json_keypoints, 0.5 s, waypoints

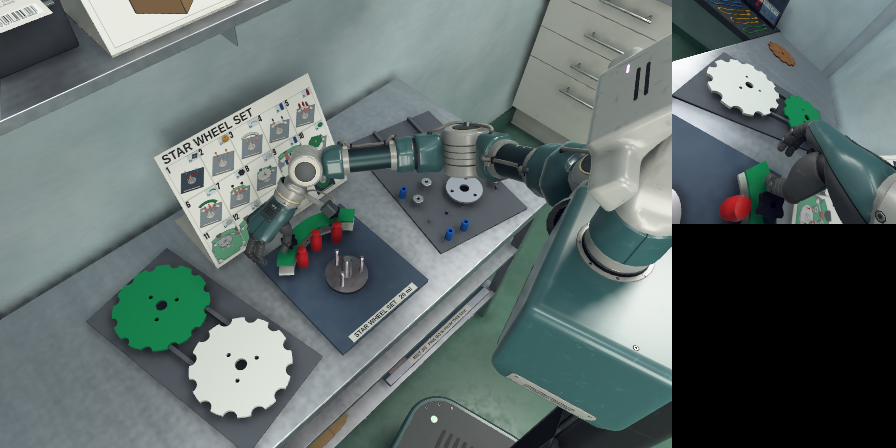R 592 -34 865, 2 5 -100, 32 95 5, 38, tips 23 22 124, 24 75 125, 6 75 125, -10 41 66, -21 39 59. Base. Camera 147 419 1812, 31 -51 -80, -85 -53 1
{"arm": {"points": [589.6, -40.2, 984.8, 582.7, -62.0, 863.5, 601.1, -7.0, 866.5], "thumb": [22.8, 21.9, 123.9], "index": [23.8, 74.8, 125.1], "middle": [6.0, 75.0, 125.0], "ring": [-9.6, 40.6, 65.9], "little": [-21.1, 39.4, 59.5]}, "base": [0.0, 0.0, 0.000]}

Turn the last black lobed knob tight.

{"arm": {"points": [601.9, -71.5, 983.9, 595.2, -94.2, 862.5, 614.0, -37.5, 865.7], "thumb": [10.7, 19.6, 123.9], "index": [23.7, 74.5, 125.1], "middle": [6.0, 74.8, 124.9], "ring": [-9.6, 40.5, 65.4], "little": [-20.8, 39.5, 59.6]}, "base": [0.5, 0.0, -0.001]}
